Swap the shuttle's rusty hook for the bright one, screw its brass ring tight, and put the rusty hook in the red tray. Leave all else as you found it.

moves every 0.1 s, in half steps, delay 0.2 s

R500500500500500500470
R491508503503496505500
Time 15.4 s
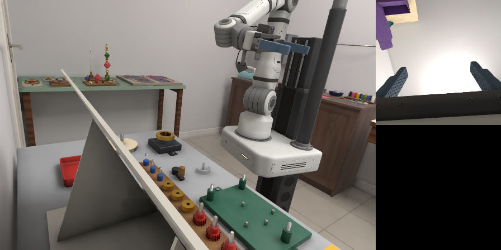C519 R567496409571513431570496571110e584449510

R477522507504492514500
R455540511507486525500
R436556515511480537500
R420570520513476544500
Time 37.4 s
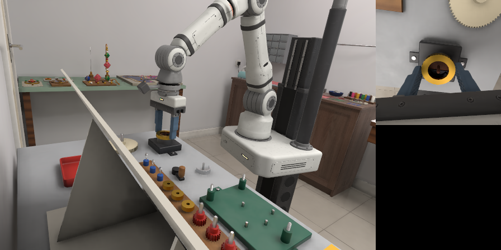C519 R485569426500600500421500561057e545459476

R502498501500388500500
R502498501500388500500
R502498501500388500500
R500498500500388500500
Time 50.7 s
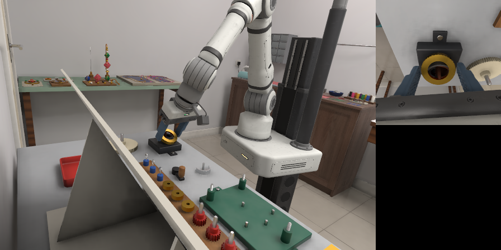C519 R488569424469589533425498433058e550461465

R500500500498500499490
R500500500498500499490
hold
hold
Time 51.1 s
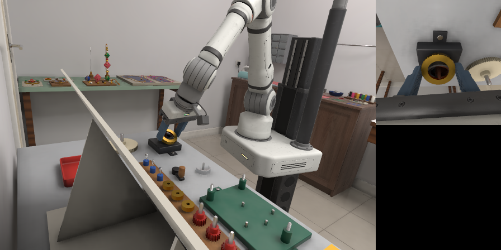C519 R488569424469590532425498433057e550461466

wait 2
R499482502
R499466502
R506464496496506499500
R513476485491514495500
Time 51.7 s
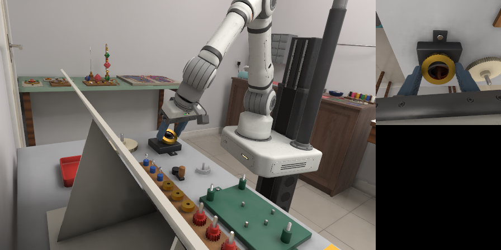C519 R488567424469590532425498433057e551460467

R524488472482528490500
R534496460473538487500
R540502454469544486500
R541502450468544483500
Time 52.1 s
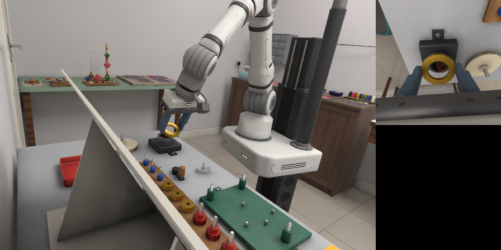C519 R491562420478594527416496446057e552460468

R538504453468544483500
R534510459469542484500
R528536467476530488500
R518560476487516494500
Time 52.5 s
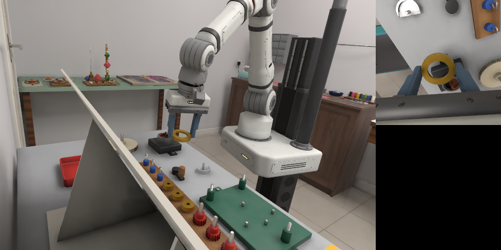C519 R500563410495600508403497476057e552459469

R508564488495506496500
R503552497498502499500
R500534500
R502522501500500500513
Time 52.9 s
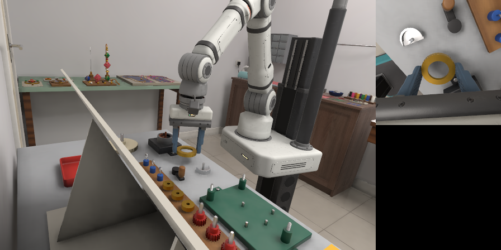C519 R503575406500600500401500488057e548462465

R502510501
R499504502
hold
R500500500
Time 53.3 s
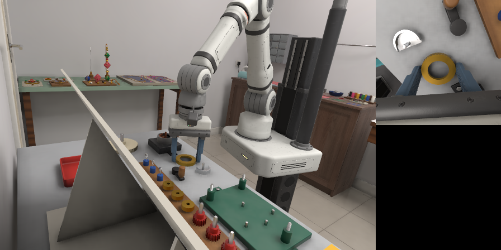C519 R503579406500600500401500488069e547463464

hold
hold
hold
R500480500
R500458500
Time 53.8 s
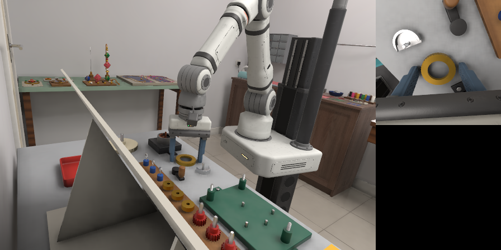C519 R503579406500600500401500488070e547463464

R499432504
R493420508499504502460
R484434518491524503460
R476460530481546507460
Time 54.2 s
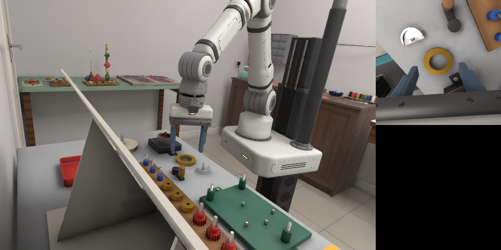C519 R502566407499600500401499489067e551459469

R466482540476560509468
R462490545474564510500
R462494547473566512500
R461494548473566512500
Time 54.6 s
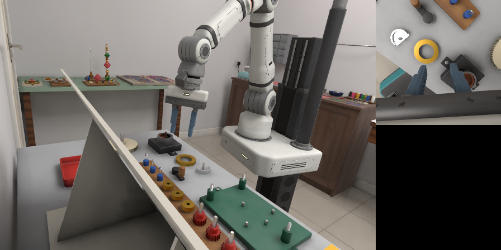C519 R496561414490598485404495529031e556455481

R462494545476560509500
R466494540479552508500
R476496530485538508500
R485498520490524505500
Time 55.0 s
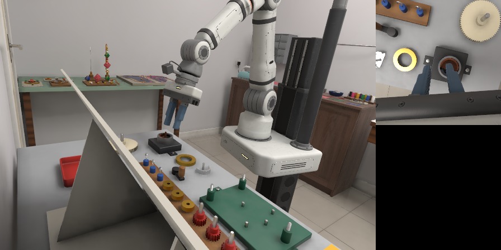C519 R488560424474593475427498568026e560452489

R491500510495512503500
hold
hold
hold
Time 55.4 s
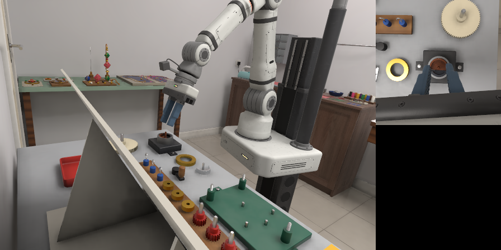C519 R486559427469591474436500576026e561451490

R499518497500500500491
R497536495
R497542497
R498532499
R500518500
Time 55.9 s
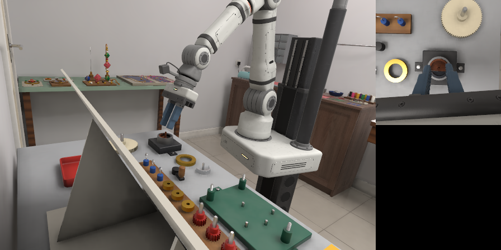C519 R485563426469591474436500576020e559452488

hold
hold
R500498500500500500483
hold
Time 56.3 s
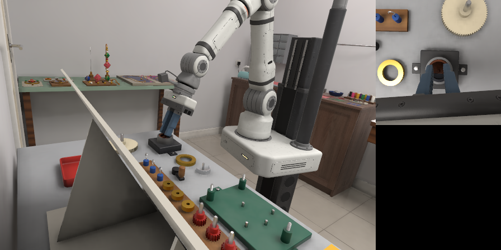C519 R485568426469591474436500576017e557453486

hold
hold
hold
hold
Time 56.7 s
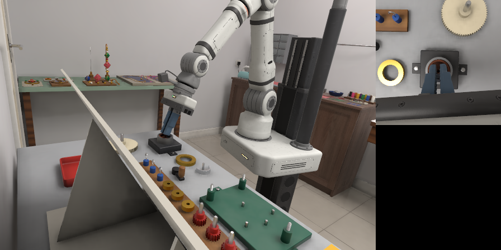C519 R485568426469591474436500576005e557453486

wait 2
R500482500
R497466497
R482460477
R463466452500498500500
R444482427500496500500
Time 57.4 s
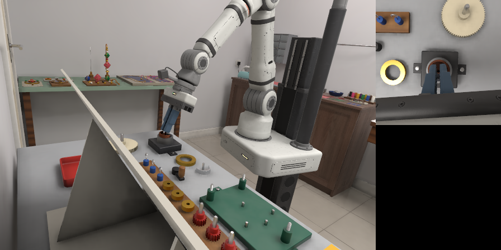C519 R484563425469591474436500576005e558453487

R435498414499494502500
R446534428
R463562450497498501500
R482564477497498501500
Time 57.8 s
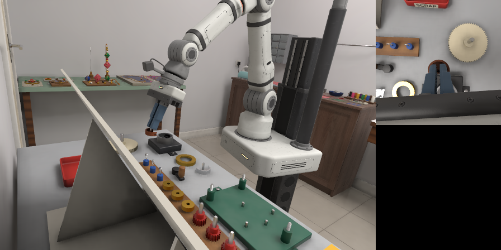C519 R472560410470591473433500575005e547458476

R494552494
R502536501
R502524501500500500519
hold
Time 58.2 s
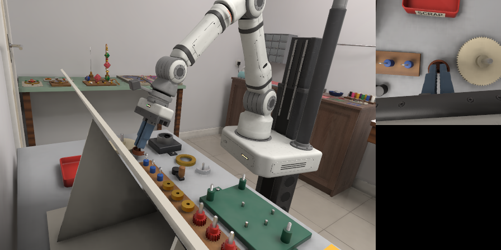C519 R469573405469591472433500574005e541463470

R499502502
hold
hold
hold
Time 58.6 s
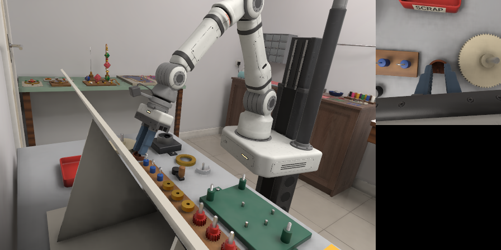C519 R469575405469591472433500574024e540463470

R500478500
R504456499
R525440493505496497500
R552440487511490491500
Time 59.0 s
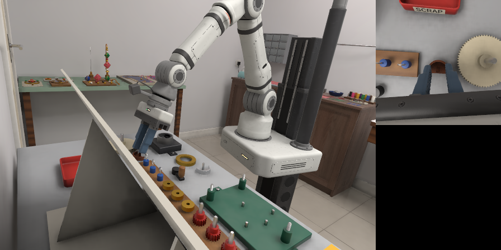C519 R469571405469591472433500574024e542462471

R588462480518484485500
R616488474523478480500
R627502470528476480500
R625502471528476478500
